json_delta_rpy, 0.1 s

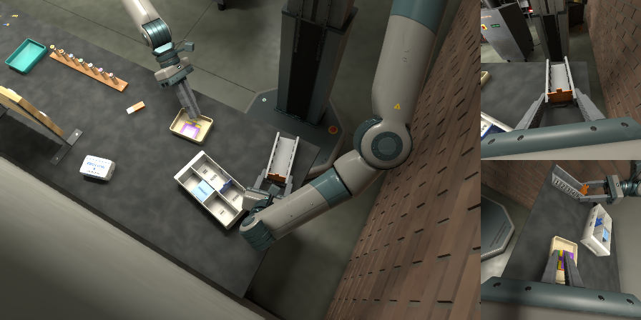R 424 -188 896, 37 58 -72, 87 6 50, 15. L 486 146 871, -76 -17 -63, -22 98 0, 69. Camera 799 272 1824, -30 -24 -92, -49 87 -7

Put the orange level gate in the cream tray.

{"right": {"position": {"x": 0.5, "y": 7.0, "z": 10.1}, "rotation": {"roll": -0.4, "pitch": 1.0, "yaw": 0.5}}, "left": {"grip": 0.46}}
